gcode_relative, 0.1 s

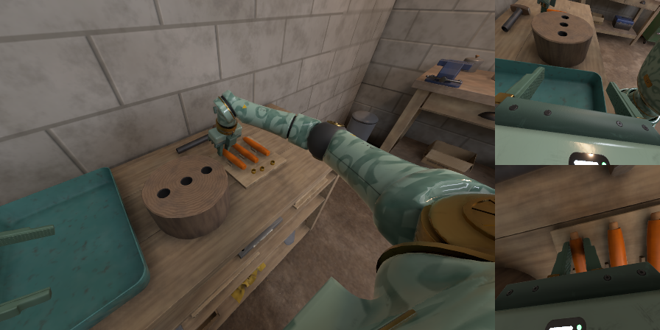R 680 -290 33, 27 2 -96, 9 -100 0, 22. L 470 164 148, 1 -91 -42, -100 1 -3, 110. Base. Head -36 43. Camera 184 -48 464, 59 -43 -68, -58 -81 0

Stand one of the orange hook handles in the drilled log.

T1 G91 G1 X-1.4 Y0.7 Z8.0 A0.0 B0.0 C0.0 S18.3
